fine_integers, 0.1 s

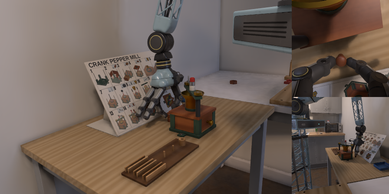R 489 355 864, -12 -7 -99, -46 89 -1, 21, tips 0 -22 176, 30 125 157, 0 23 178, -30 125 157. Base. Camera -480 499 1212, 96 -5 -28, -7 -100 -6
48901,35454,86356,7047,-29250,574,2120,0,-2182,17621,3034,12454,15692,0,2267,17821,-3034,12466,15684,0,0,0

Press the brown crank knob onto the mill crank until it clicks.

48890,35451,86329,7047,-29248,576,499,0,-1483,17321,3034,11754,16292,0,1067,17421,-3034,11766,16284,1,0,-2
